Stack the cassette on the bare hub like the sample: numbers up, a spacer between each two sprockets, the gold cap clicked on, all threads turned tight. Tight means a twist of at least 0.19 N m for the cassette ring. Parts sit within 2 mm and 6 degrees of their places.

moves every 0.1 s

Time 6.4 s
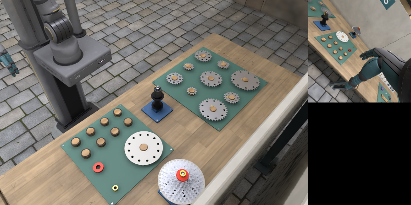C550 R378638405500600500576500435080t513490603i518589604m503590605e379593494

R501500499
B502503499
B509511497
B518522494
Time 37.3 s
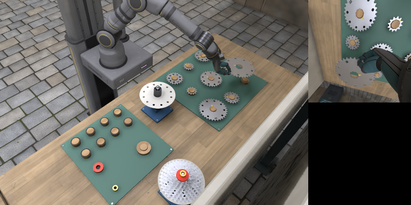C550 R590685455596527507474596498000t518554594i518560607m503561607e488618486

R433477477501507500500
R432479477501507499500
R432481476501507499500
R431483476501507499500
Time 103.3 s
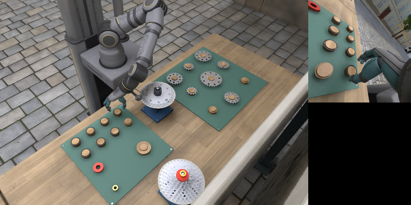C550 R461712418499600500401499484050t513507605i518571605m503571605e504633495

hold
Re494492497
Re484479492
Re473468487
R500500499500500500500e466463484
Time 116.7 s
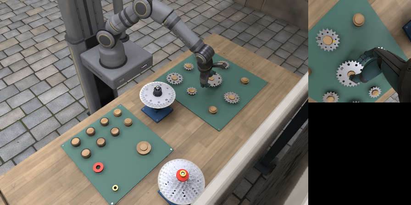C550 R573707460558559557458581459046t512510604i518569605m503569605e494624483

hold
Rt501507500i500502500m500502500
Rt502516501
Rt503523498
Rt504527494
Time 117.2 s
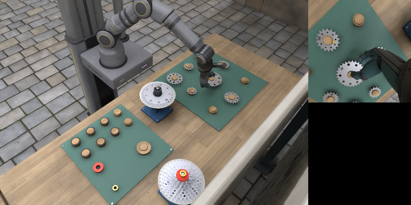C550 R573707460558559557458581459035t514522605i518571605m503571605e494624483

Rt504527490
Rt504524490
Rt503516492
hold
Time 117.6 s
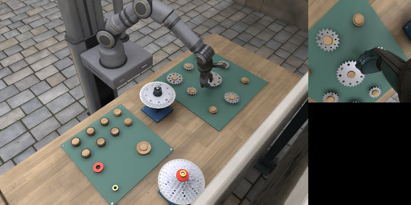C550 R573707460558559557458581459009t518549596i518571605m503571605e494624483

hold
hold
R500507500t500501500
R501515501
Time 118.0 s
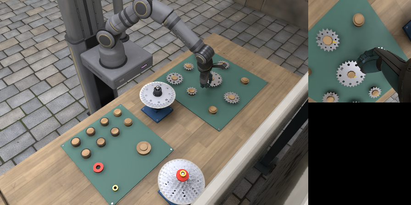C550 R573707460558559557458581459003t520555592i518571605m503571605e494624482

R501520502
R501519502
R501514503
R502509504
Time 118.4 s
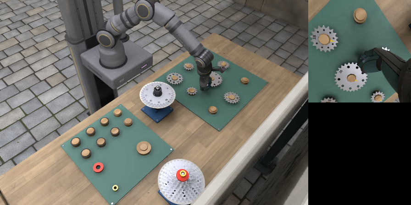C550 R573713460558559557458581459003t520555593i518571605m503571605e496627482

R503505508
R504502510
R504500511503500496500
R504498510507500492500m500500501
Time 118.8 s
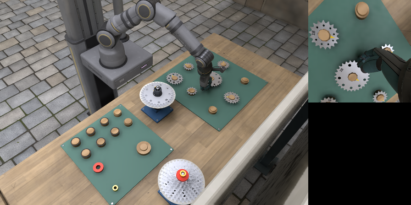C550 R575715464558558557458582460003t520555593i518571605m503571605e497627483

R502497508510500489500m501499501
R501497507511500489500m500499500
R500497504508500492500
Ri500499501
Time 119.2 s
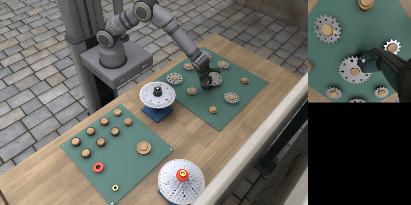C550 R576713466564545562468590469003t520555593i518571605m503570605e494626479

hold
hold
hold
Ri500488499m500491500
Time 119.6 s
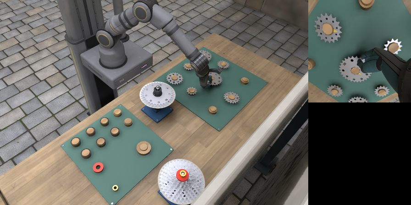C550 R576713466565543563469590470003t520555593i518571606m503570605e494626478

Ri500483498
Ri500483497m500492500
Rt499501500i499488498m500494500
Rt499503499i499488498m500493500
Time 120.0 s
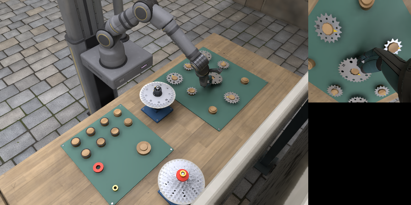C550 R576713466565543563469590470000t519553594i518560605m503563605e494626478

Rt498505497i499488498m501492499
Rt498507495m501492498
Rt498508495m501494498
Rt497509494i499490497m500496497
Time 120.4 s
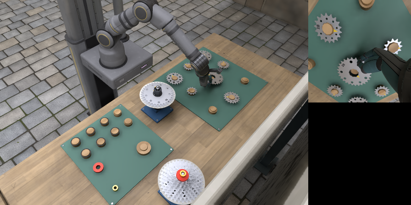C550 R576713466565543563469590470000t518553594i517559606m504559606e494626478

hold
hold
R500496500
R500493500501500499500
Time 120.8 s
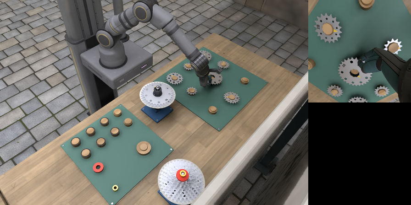C550 R576713466565543563469590470000t517555594i516560605m503561605e494626478

R499488499503500498500
R498485499505500496500
R498482498506500494500
R498480498506500494500
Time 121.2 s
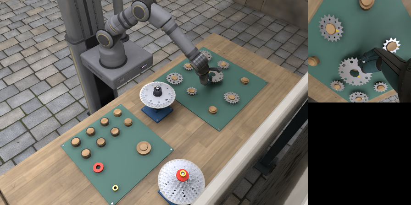C550 R576709467566538565473592474000t517555594i516560605m503561605e492624478

R499484498504500495500
hold
hold
hold
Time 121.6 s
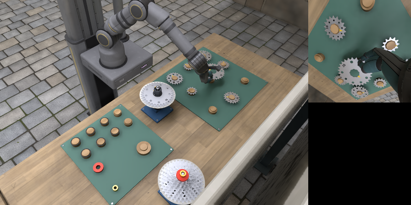C550 R576705466568533566476594477000t517555594i516560605m503561605e490623477

R499499499501500500500
hold
hold
hold
R499493499
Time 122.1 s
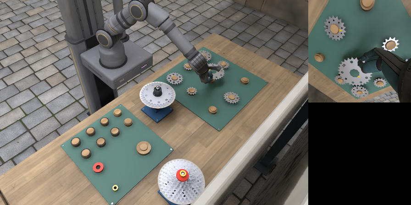C550 R576705466568533566476595477000t517555594i516560605m503561605e490623476

R496485497
R489476493500501500500
R480469487
R470464480499502500500
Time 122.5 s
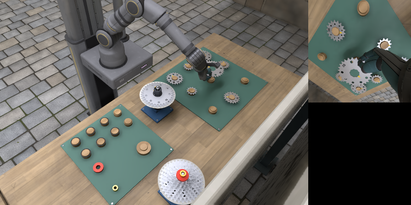C550 R572697464568533565476594477000t517555594i516560605m503561605e487620478

R461462474499502500500
R455463469499503500500
R451464467
R449467466500502500500
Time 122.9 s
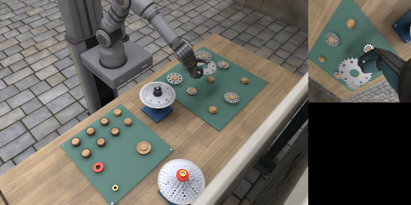C550 R557685454570534563475594477000t517555594i516560605m503561605e477613479

R448469465499503500500
R447471465
R447473464499503500500
R446476463
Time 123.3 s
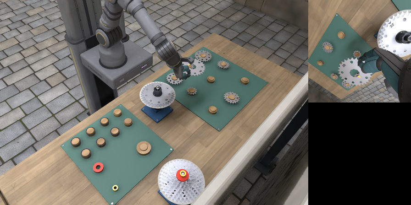C550 R540676443572534560475594476000t517555594i516560605m503561605e467608481

R446478463499503501500
R445481463
R444483463499503501500
R444488462499503500500
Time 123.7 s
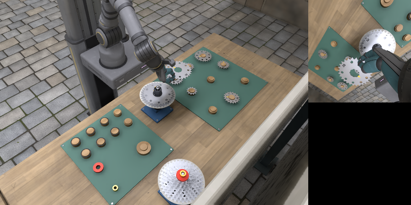C550 R522670430574536557473593476000t517555594i516560605m503561605e462607481

R445494462
R449503466500502500500
R456511470500502500500
R469520479
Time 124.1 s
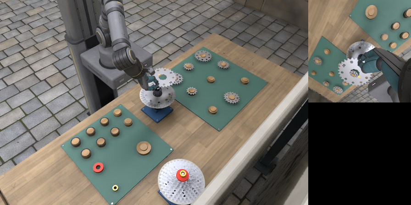C550 R506671420576536555473593476000t517555594i516560605m503561605e460608477

R480524486
R490525493
R496521497
R499518499
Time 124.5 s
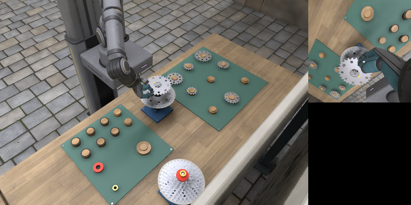C550 R502679417576536555473593476000t517555594i516560605m503561605e461610473

R500515500
R500510500
R500505500
R500501500500501501500
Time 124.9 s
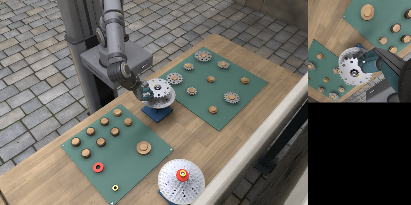C550 R502682417576536555473593476000t517555594i516560605m503561605e462611472

hold
hold
R500500500500500500500
hold
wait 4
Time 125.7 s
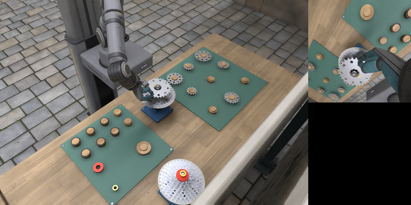C550 R502682417576536554472593476000t517555594i516560605m503561605e462610472

R501499500496500502500
R502498501492500504500
R502498502490499505500
R502498502491500504500
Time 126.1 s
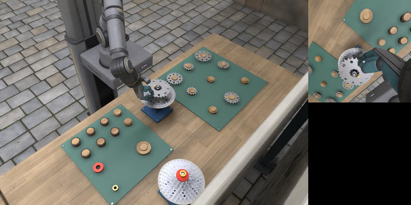C550 R503682418574544551468590469000t517555594i516560605m503561605e461609475

R501499501495500503500
R500500499
R499501498500500500500
R498501497502500499500
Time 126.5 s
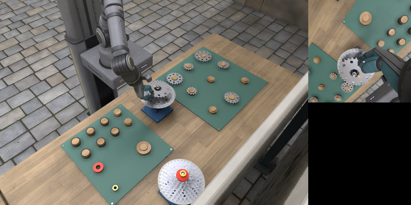C550 R503682417573546550467588466000t517555594i516560605m503561605e460608477

R498502497505500497500
R498503497507500496500
R499505497508500495500
R499505498508500495500
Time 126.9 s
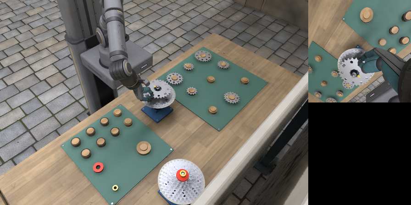C550 R502683417575540553471592473000t516555594i516560605m503561605e461610473

R499504498
hold
hold
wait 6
R500501500499500500500
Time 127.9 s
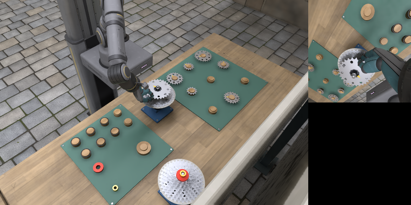C550 R502684417576536554473593476000t516555594i516560605m503561605e462611471

R500503500497500501500
R501504501493500504500
R501504502489500506500
R501502502490500505500
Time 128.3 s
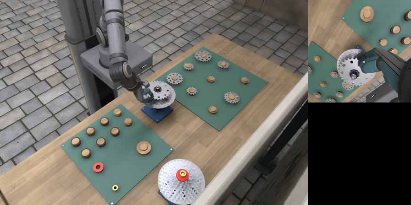C550 R502686417575542552470591470000t516555594i516560605m503561605e462610473

hold
hold
hold
hold
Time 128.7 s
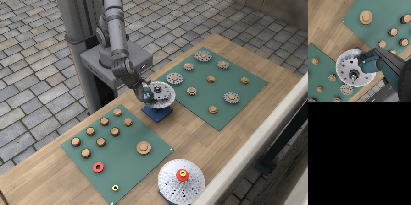C550 R503686417574546549468588465000t516555594i516560605m503561605e461609476

Rt495480510i503499500m500501501
Rt493468512i504498499
Rt493467511i505498499
Rt496478505
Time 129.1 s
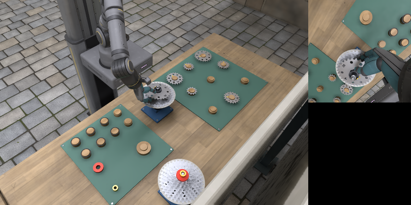C550 R503686417574546549468588466018t510530605i520560605m503562606e461609476

Rt500499501i500498500
Rt502509499i497498501m500499500
Rt502512498i495497500
Ri495496500
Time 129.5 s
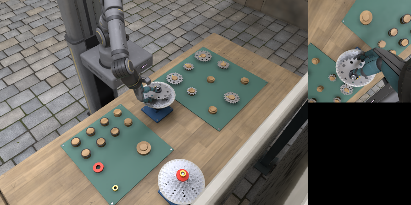C550 R503686417574546549468588466019t510529605i519560606m503561606e461609476

Rt501504499i495496500
Ri497496499
Ri499497499
Ri503499499
Ri505500499
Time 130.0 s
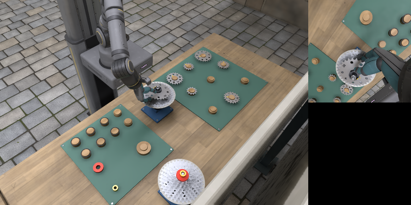C550 R503686417574546549468588466013t512534604i515559605m503561606e461609475

Ri505501499
R500500499499501505500i505500499
R501502498496501512500i504499499
R502502497494501518500i501499500
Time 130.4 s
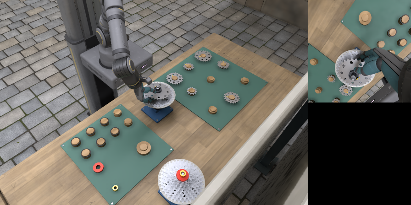C550 R503686417572550548464586465013t512534604i521560604m503561606e461609476

R501503496494501521500i498499501
R499503495493501519500i496500501
R496504493492501517500
R495503493490500516500
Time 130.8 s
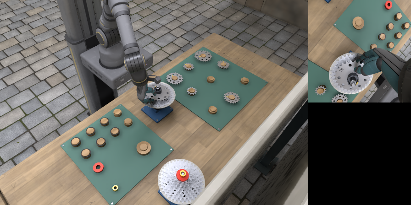C550 R502688416559568543446573459013t512534604i518560605m503561606e463609478

R496502493488500517500
R497502494486500519500
R499502496485500520500m500500499
R500502498485500520500
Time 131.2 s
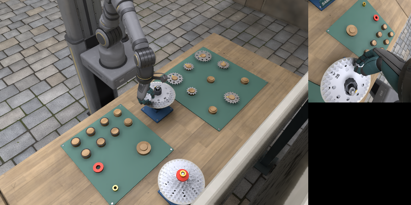C550 R500689413544584532432554450013t512534604i518560605m503561606e465608480

R502502500485500520500
R503502501486500518500
R503502501490500513500
R501499500494500508500
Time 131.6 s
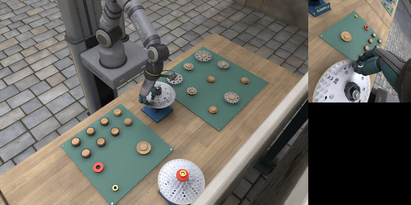C550 R500690413527594520424533444013t512534604i518560605m503561605e468608483

R497494496
R495492495
hold
hold
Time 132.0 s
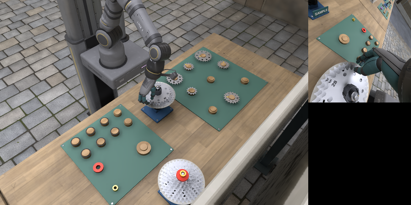C550 R499689412522596516423527443013t512534604i518560605m503561605e468608483

R499499499
hold
hold
R498493498t501485500i500499500m500498500
R496487497499500501500t501479500i500505500m500504500
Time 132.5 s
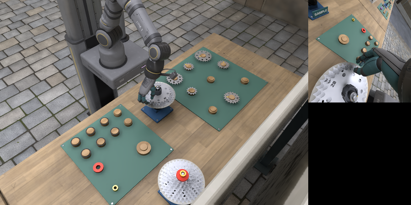C550 R499688412522596516423527443015t512533604i518560605m503561605e467608483

R488482493498501502500t501476500i500511500m500510500
R479483489498502503500t500483500
R466489482497503505500t500490500
R456498477496503506500m500503500
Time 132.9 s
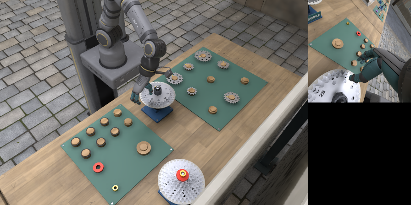C550 R493683409520597514421524444048t512509604i518570605m503570605e465607484

R450508474495504508500
R448518473495504508500e506504492
R450527474494504508500
R453534476494504508500
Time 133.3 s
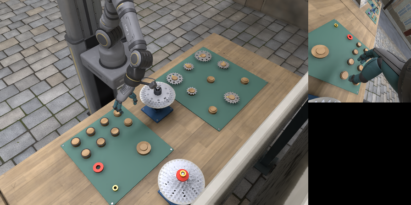C550 R475689399511599507416513446051t512507604i518571605m503571605e466608481

R458540478494504509500
R464545481495504509500
R472545486496504508500
R481542491496503506500
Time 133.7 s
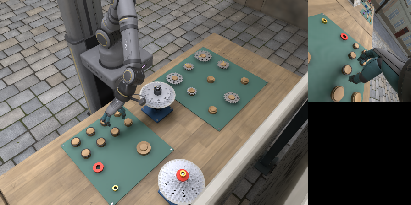C550 R463703393501600501413502450051t512507604i518571605m503571605e473613475

R489534495
R495525497
R498515499
hold
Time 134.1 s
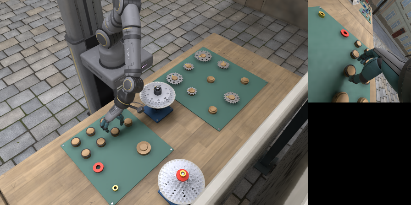C550 R461711392499600499413499451051t512507604i518571605m503571605e478617470

hold
hold
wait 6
R500505499
R500510499
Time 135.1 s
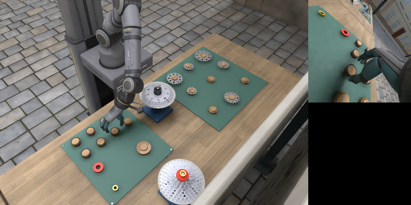C550 R461712392499600499413499451051t512507604i518571605m503571605e478617470

R500514499
R501515499
R500515500
R500514500
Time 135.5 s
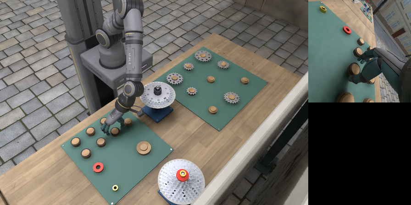C550 R461717392499600499413499451051t512507604i518571605m503571605e480620468

R500510500
hold
hold
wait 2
Rt500506500i500495500m500495500
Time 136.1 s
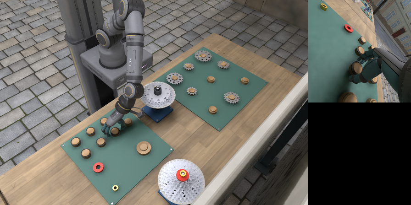C550 R461719392499600499413499451051t512507604i518571605m503571605e481621467

hold
Ri500495500
Rt500501500i500499500m500500501
Rt500505500i500496500m500499500
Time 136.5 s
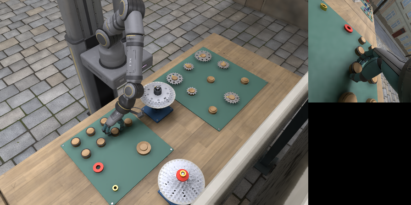C550 R461719392499600499413499451041t513513605i518566605m503567605e481621467

Rt500501500i500499500
Rt500505500i500496500m500497500
Rt501508498i500494499m500496499
R500498500t500505499i500496499m500498499
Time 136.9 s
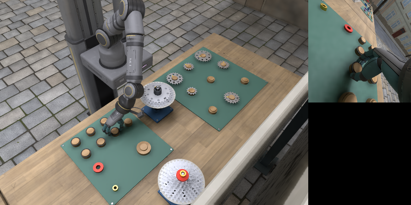C550 R461719392499600499413499451036t513515605i518564605m503565605e481621467

R500494500i500497500m500498500
R500489500t500503500
R500487499
R500483500
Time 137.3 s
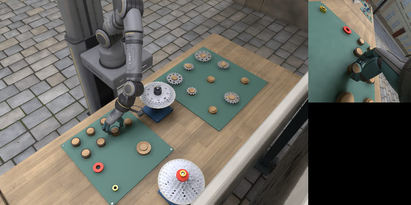C550 R461716392499600499413499451036t513515604i518563606m503565605e480620468

R502478501t500503500
R507468504t500502500i500499500m500499500
R513459509
R522452516t500502500
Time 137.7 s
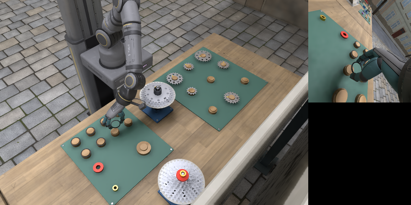C550 R463705394499600499413499451037t512514605i518563606m503565606e477615473

R530449522t500501500
R537450527
R542453531
R547457533
